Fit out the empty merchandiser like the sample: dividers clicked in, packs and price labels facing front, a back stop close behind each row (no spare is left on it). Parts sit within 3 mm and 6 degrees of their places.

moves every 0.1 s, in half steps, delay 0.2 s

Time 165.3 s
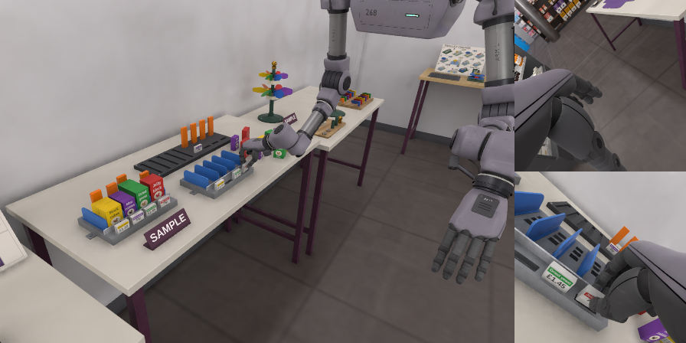C528 R496646547479596520418472549005t515537624i521557626m505557625r488542557l472539551e579567573 L602605378500600500567500574096t515512623i526395624m505394625r484394622l460398603e665562462

R505502504488500501500
R501500502491500494500
R495502504491500484500
R492502506486500478500
R490504507486500478500
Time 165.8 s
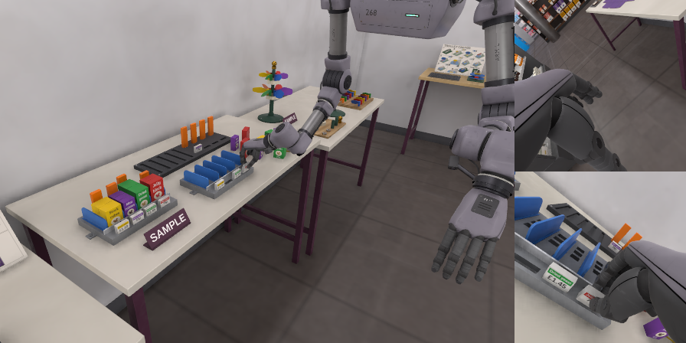C528 R496646547477597513418474551005t514537624i521557626m505557625r488542557l472539551e580566576 L602605378500600500567500574096t515512623i526395624m505394625r484394622l460398603e665562462

R492504506488500481500
R496506501494500489500
R497508500
hold
hold
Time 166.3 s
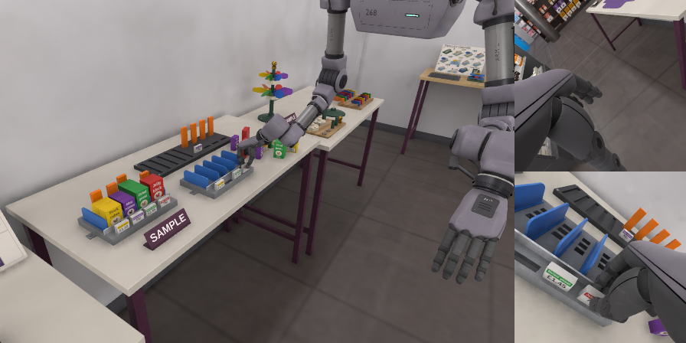C528 R495647548494600502415494553005t514537624i521557626m505557625r488542557l472539551e577566580 L602605378500600500567500574096t515512623i526395624m505394625r484394622l460398603e665562462

hold
Rt502514495i499492497m500494497
Rt500499500i500499500m500499500
Ri500501500m500501500
hold
Rt500500499i500501500m500501500
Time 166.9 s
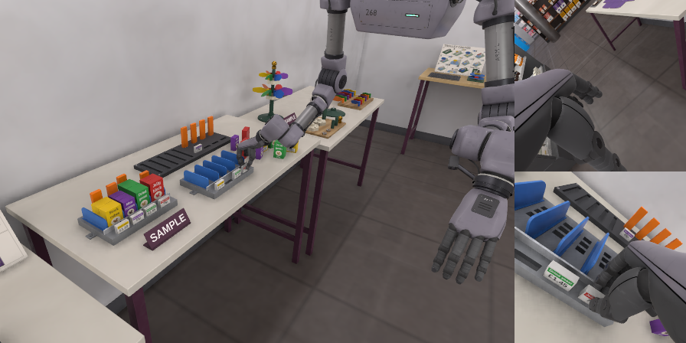C528 R495648548494600502415494553007t514536624i521558626m505558625r488542557l472539551e577566580 L602605378500600500567500574096t515512623i526395624m505394625r484394622l460398603e665562462

Ri500501500m500501500
Rt500495500i501505500m500505500
Rt501494500i501506499m500506499r500499504l500499504
Rt501496501i500504500m500505500r500498506
Ri500502500r500498507l500499505
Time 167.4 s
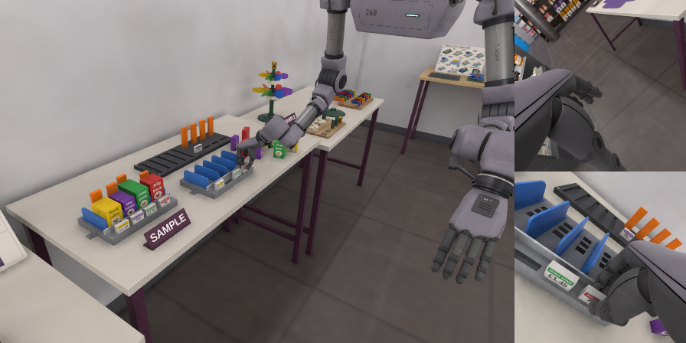C528 R495648548494600502415494553012t514534624i522560626m505560625r488542557l472539551e577566580 L602605378500600500567500574096t515512623i526395624m505394625r484394622l460398603e665562462

R500484503m500503501r500499505l500499505
R500454503m500503501r500500503
R481438514m500501501r500500502
R452444539499500498500m500498500
R424458562m500498500
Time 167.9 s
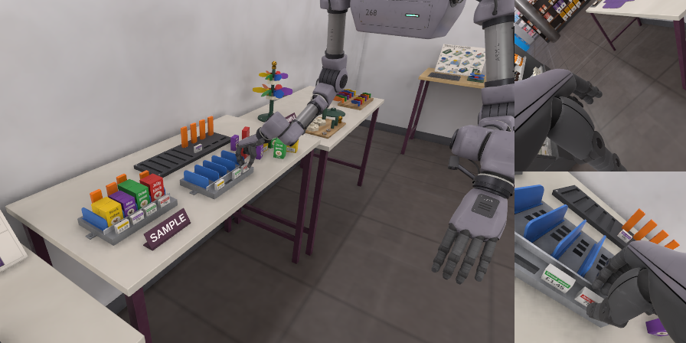C528 R495646548494600502415494553020t515529625i522564626m505565625r489540564l473538558e578566581 L602605378500600500567500574096t515512623i526395624m505394625r484394622l460398603e665562462

R411476575500500497500i500499500
R408488577499500496500
R403494578
R403498578499500498500
R408502577500502497500
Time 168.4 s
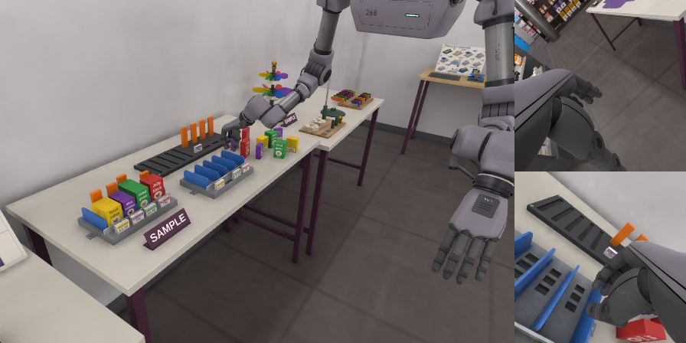C528 R476634564497600501415497553019t515530625i522564626m505564625r489540566l473537559e562561597 L602605378500600500567500574096t515512623i526395624m505394625r484394622l460398603e665562462

R405506580500502497500
R406510578499500498500
R411520575499500498500
R422532566
R447542543
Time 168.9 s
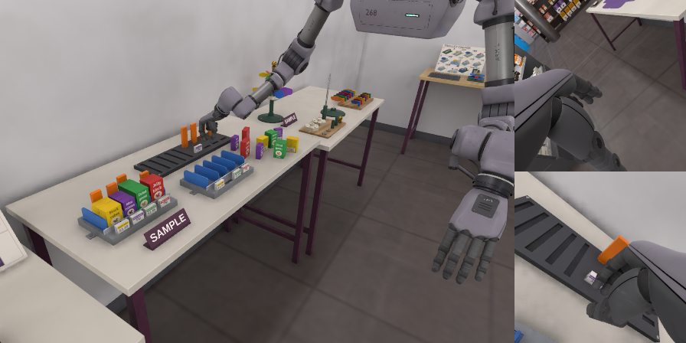C528 R451636585499600500416499554019t515530625i522564626m505564625r489540566l473537559e540554605 L602605378500600500567500574096t515512623i526395624m505394625r484394622l460398603e665562462

R477544520
R497544502
R505542496
R502530496500500500500
hold
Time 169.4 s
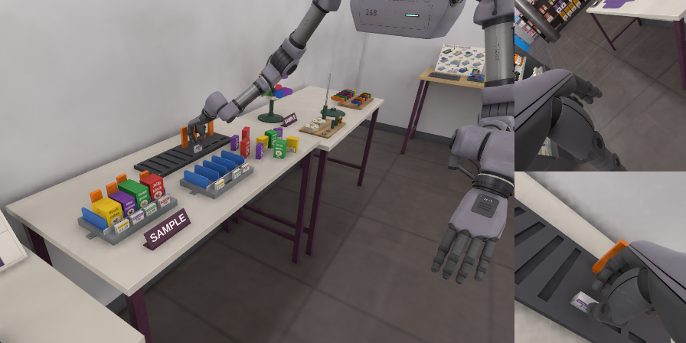C528 R439644595500600500416500554019t515530625i522564626m505564625r489540566l473537559e530555594 L602605378500600500567500574096t515512623i526395624m505394625r484394622l460398603e665562462

R500504500
hold
hold
Rt500505500i500496500m500496500
Rt500507500i499494500m500495500
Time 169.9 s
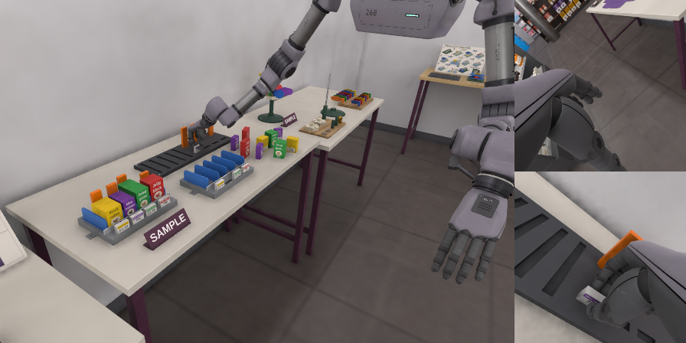C528 R439649595500600500416500554019t515530625i522564626m505564625r489540566l473537559e528556589 L602605378500600500567500574096t515512623i526395624m505394625r484394622l460398603e665562462

Rm500495500
Rt500507500i499494500m500495500
Rt500502500i500499500m500495500
Rt501507498i500496499m500497499
Rt502518493i499492496m500494496r500500498l500500498
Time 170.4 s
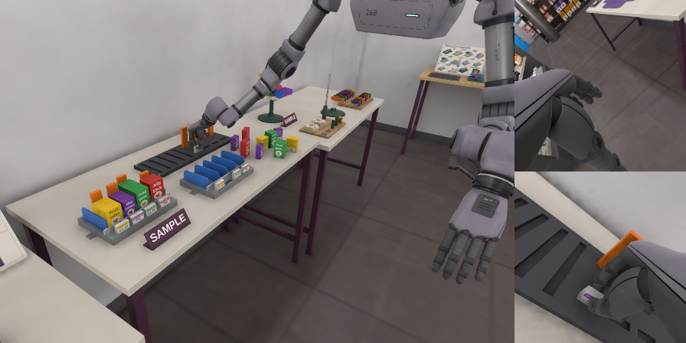C528 R439649595500600500416500554008t515535626i521558626m505559626r489540566l473537559e528556589 L602605378500600500567500574096t515512623i526395624m505394625r484394622l460398603e665562462

Rt503527489i499487495m500490494r500500497
R500486500t503528487i499485494m500488493l500500497
R500462500i499484494m500487494r500500497
R510442483503500500500r500500497l500500498
R528436451505500504500l500500498
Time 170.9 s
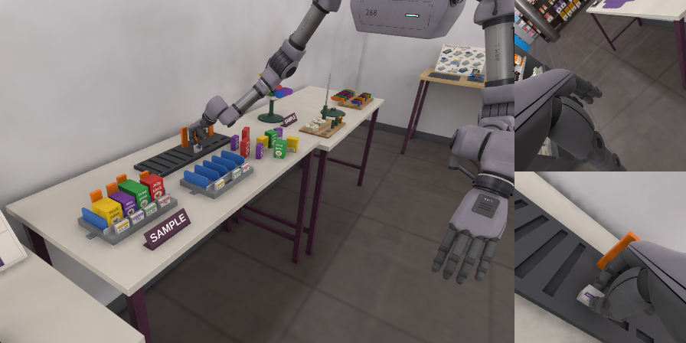C528 R439648595500600500416500554005t515538625i521558626m505558625r489540563l473537557e529556590 L602605378500600500567500574096t515512623i526395624m505394625r484394622l460398603e665562462

R547444419505498506500r500500497l500500498
R559454403506498508500
R561464399508500507500r500501497l500501498
R564468392509500508500
R562476390509500508500
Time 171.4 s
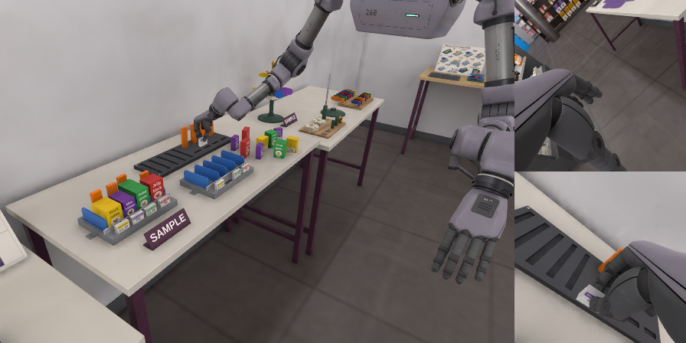C528 R448634581496600504415494553005t515538624i521558626m505558625r489540559l473537554e539556600 L602605378500600500567500574096t515512623i526395624m505394625r484394622l460398603e665562462

R562480390509500508500r500501499l500501499
R563484387509498508500
R564490386507498510500
R566500388507500510500t504526489r500501499l500501499
R565508391509500508500
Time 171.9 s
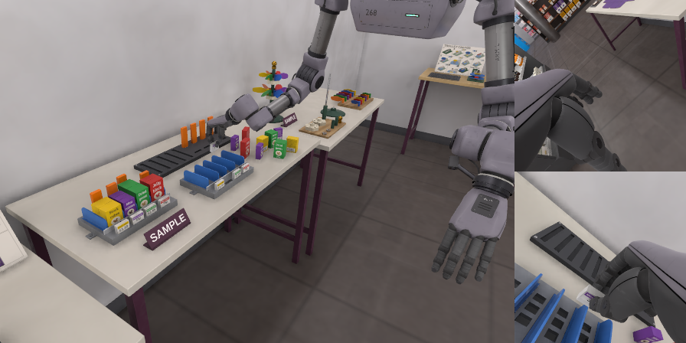C528 R466627550487598513416482552005t515538624i521558626m505558625r488542556l472539552e555566582 L602605378500600500567500574096t515512623i526395624m505394625r484394622l460398603e665562462

R558526401508498507500
R545548421505498506500
R531558449
R513550478501500502500
R502542496
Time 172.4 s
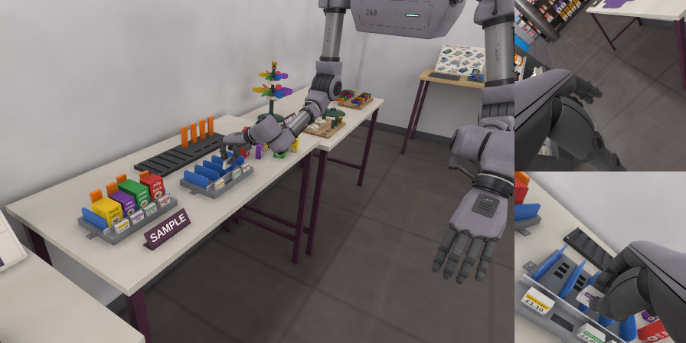C528 R480633525480596519418473550005t515537624i521557626m505557625r488543556l472540551e567568558 L602605378500600500567500574096t515512623i526395624m505394625r484394622l460398603e665562462

R498538501
R500526503
R500512503
hold
hold
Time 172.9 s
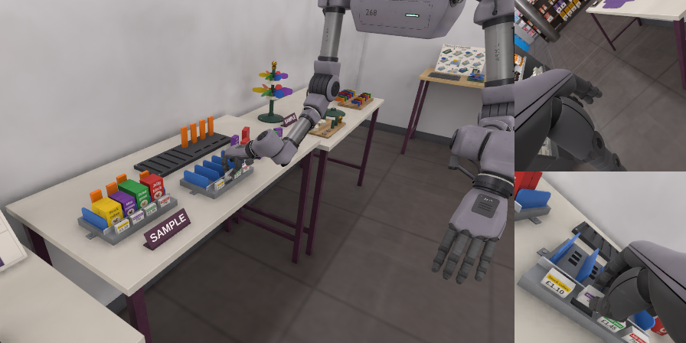C528 R481643524479596520418472550005t515537624i521557626m505557625r488543556l472540551e564568553 L602605378500600500567500574096t515512623i526395624m505394625r484394622l460398603e665562462

R502506499500498500500
R502512499500496500500
R500514500
R497510500
R498504497
R499500496
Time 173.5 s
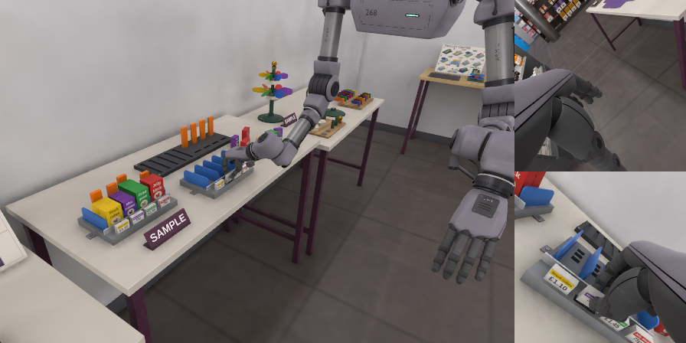C528 R481645524479596519417472548005t515537624i521557626m505557625r488543556l472540551e563568553 L602605378500600500567500574096t515512623i526395624m505394625r484394622l460398603e665562462

R502502499492500503500
R504504502488500507500
R505502504490500503500
R503500500491500494500
R495500504488500484500
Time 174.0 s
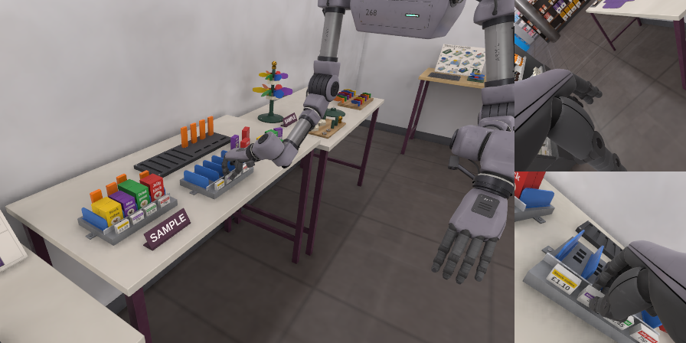C528 R481646523477596515418472550005t515537624i521557626m505557625r488543556l472540551e564568554 L602605378500600500567500574096t515512623i526395624m505394625r484394622l460398603e665562462

R492502506485500476500
R490504507488500477500
R492506506490500483500
R496508501494500489500
R500508500
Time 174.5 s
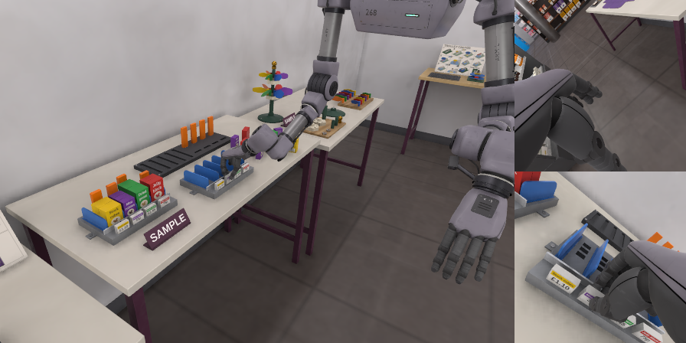C528 R480647524490599504415489552005t515537624i521557626m505557625r488543556l472540551e563568558 L602605378500600500567500574096t515512623i526395624m505394625r484394622l460398603e665562462

hold
hold
hold
Rt502514495i499492497m500494497
Rt501500500i500499500m500499500
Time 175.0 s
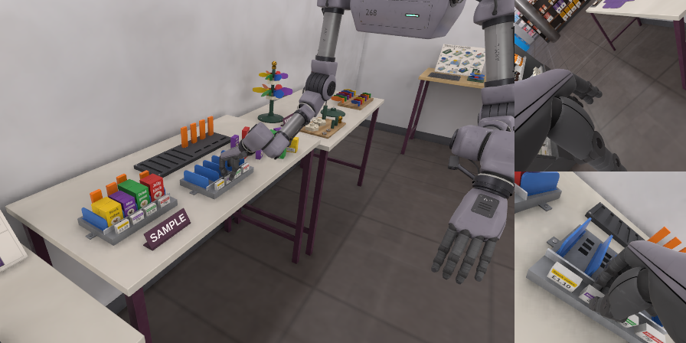C528 R480648525495600502415494552005t515537624i521557626m505557625r488543556l472540551e562568558 L602605378500600500567500574096t515512623i526395624m505394625r484394622l460398603e665562462

Rt500499500i500501500m500501500
hold
Rt500500499i500501500m500501500
Rt500499500i500501500m500501500
Rt500495500i500505500m500505500r500500501
Rt500494500i501506499m500507499r500498505l500499504
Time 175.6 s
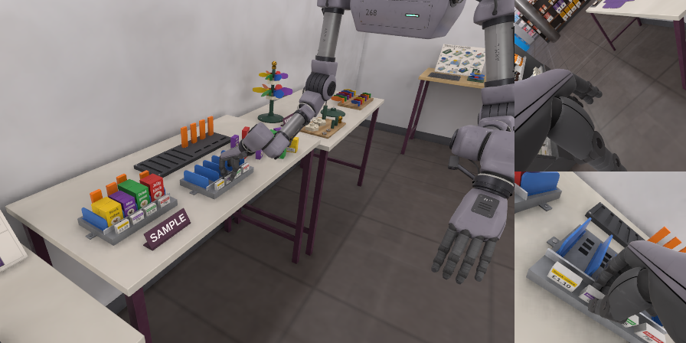C528 R480648524495600502415494552009t515535625i522559626m505559625r488543556l472540551e562568558 L602605378500600500567500574096t515512623i526395624m505394625r484394622l460398603e665562462

Rt500496500i500504500m500505500r500499505
Ri500501500r500499505l500499504
R498484501r500499506l500499504
R498454501l500499504
R502430519500498500500m500499500
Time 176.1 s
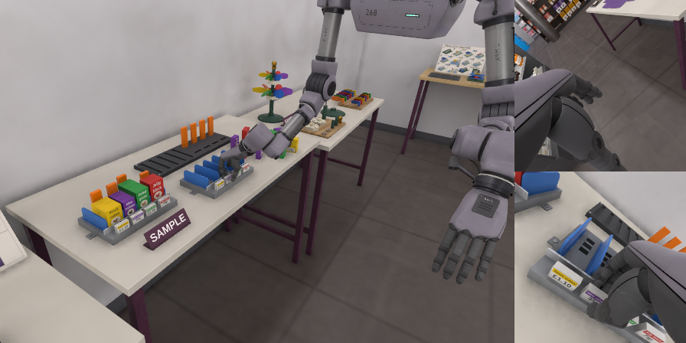C528 R480648524495600502415495552020t515530625i522564626m505564625r488541561l473539555e562568558 L602605378500600500567500574096t515512623i526395624m505394625r484394622l460398603e665562462

R507418550499496498500
R514426585499494498500r500500501l500500501
R520448610500492497500
R524466628500490497500
R523480633500490497500
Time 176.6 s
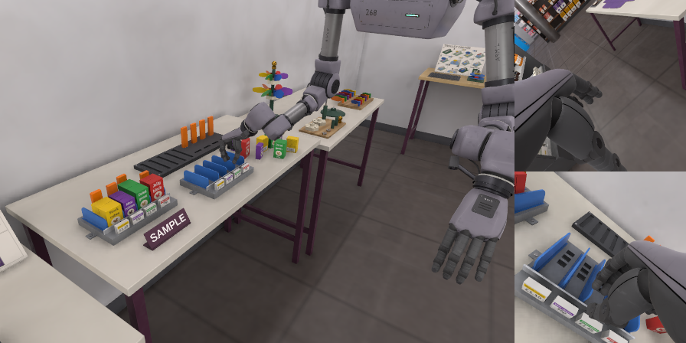C528 R481633531495600501414495551020t515530625i522564626m505564625r489540565l473538559e568568571 L602605378500600500567500574096t515512623i526395624m505394625r484394622l460398603e665562462

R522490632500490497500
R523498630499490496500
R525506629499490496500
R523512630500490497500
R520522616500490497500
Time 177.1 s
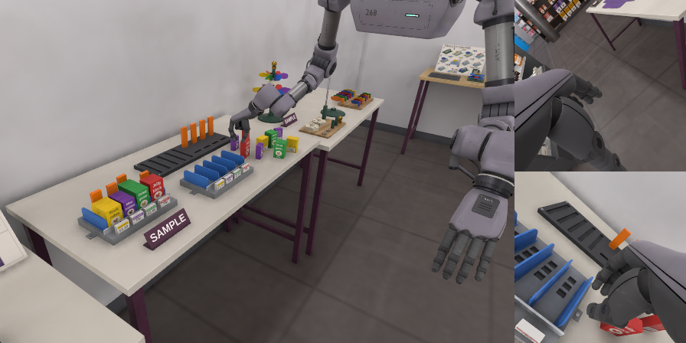C528 R488626568498600500409498542020t515530625i522564626m505564625r489540566l473538559e570555610 L602605378500600500567500574096t515512623i526395624m505394625r484394622l460398603e665562462

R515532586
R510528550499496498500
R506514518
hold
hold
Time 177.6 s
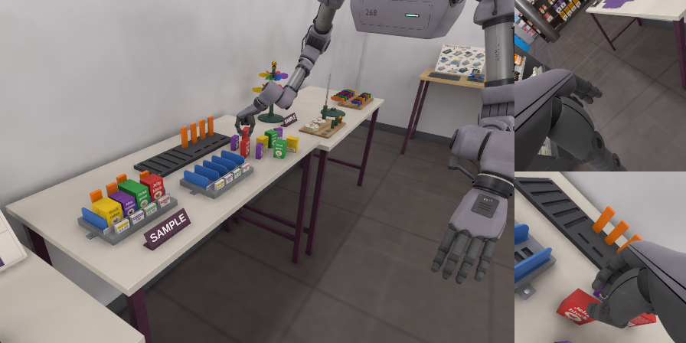C528 R493631593500600500407500536020t515530625i522564626m505564625r489540566l473538559e566537630 L602605379500600500567500574096t515512623i526395624m505394625r484394622l460398603e665562462

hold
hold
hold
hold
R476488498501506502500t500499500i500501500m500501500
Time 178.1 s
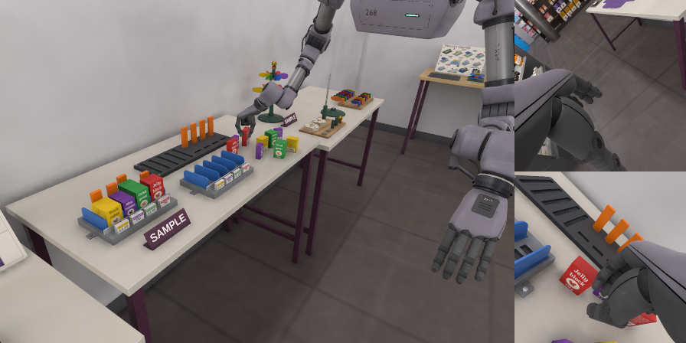C528 R493632594500600500406501535020t515530625i522564626m505564625r489540566l473538559e567537630 L602605378500600500567500574096t515512623i526395624m505394625r484394622l460398603e665562462

R454482495501512502500t500496500i500504500m500504500
R443494491500512500500t500492500i501507500m500508500
R454514492500510500500t500492500i501507500m500508500
R474514495500506500500m500505500
hold
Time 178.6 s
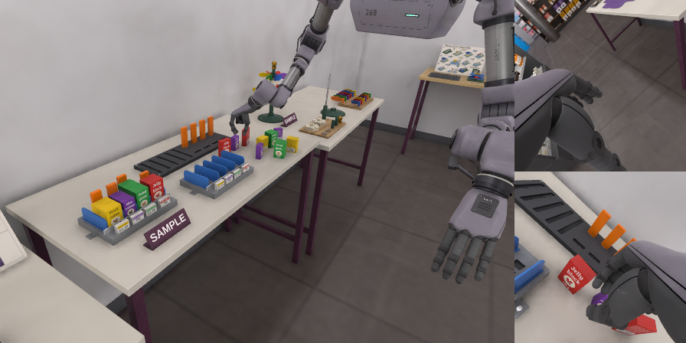C528 R487630594500600500408500540024t515527625i522567626m505566625r489540566l473538559e561538629 L602605378500600500567500574096t515512623i526395624m505394625r484394622l460398603e665562462

R498500501
hold
R497498500500502500500
R474488499500516500500
R450482497500528500500
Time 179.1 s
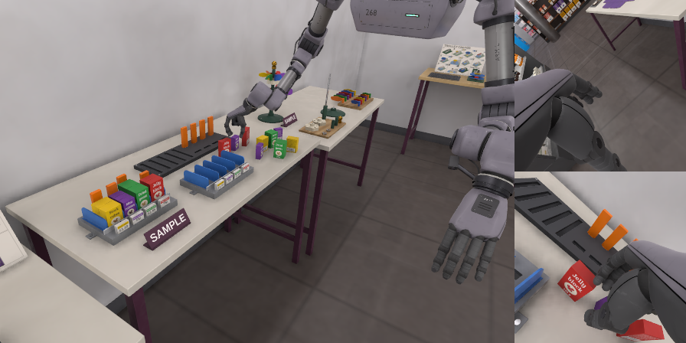C528 R482632593500600500410500543037t515521625i523572626m505573625r489540566l473538559e559541626 L602605378500600500567500574096t515512623i526395624m505394625r484394622l460398603e665562462

R438494494500534500500
R449514496500532500500
R472516496
R492506499503506500500
hold
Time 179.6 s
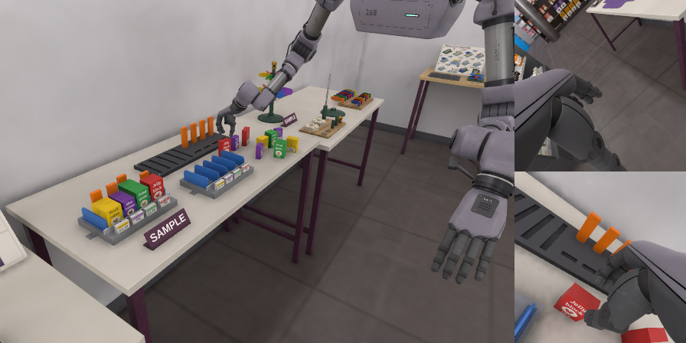C528 R471631592500600499422501562037t515521625i523572626m505573625r489540566l473538559e551546620 L602605378500600500567500574096t515512623i526395624m505394625r484394622l460398603e665562462

hold
R500510500
R501520502
R501526502
R500526500
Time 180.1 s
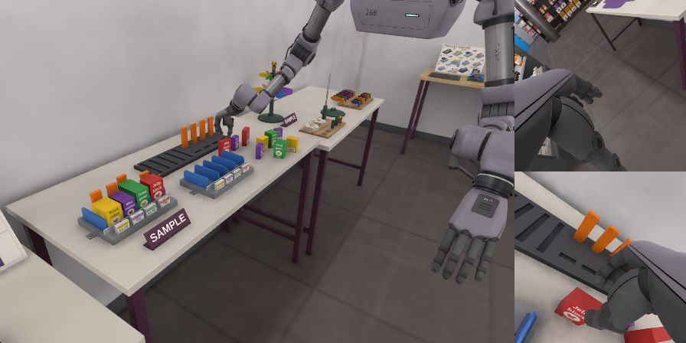C528 R470633592500600500424500564037t515521625i523572626m505573625r489540566l473538559e550548617 L602605378500600500567500574096t515512623i526395624m505394625r484394622l460398603e665562462

R500526500
R500524500
R500516500
hold
hold
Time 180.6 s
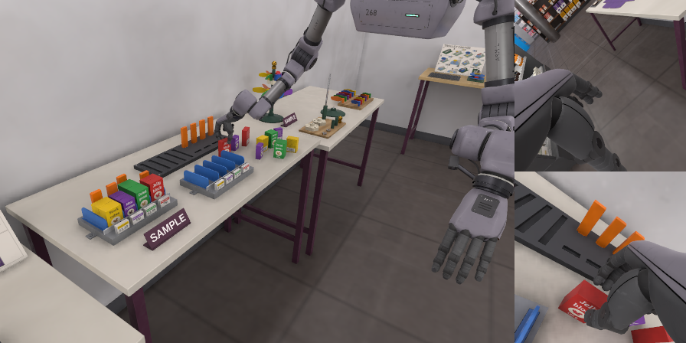C528 R470640592500600500424500564037t515521625i523572626m505573625r489540566l473538559e552552612 L602605378500600500567500574096t515512623i526395624m505394625r484394622l460398603e665562462

hold
Rt500505500i500495500m500497500
Rt500507500i499494500m500495500
Ri499493500m500495500
Rt500505500i499493500m500495500
Rt500505500i499493500m500495500
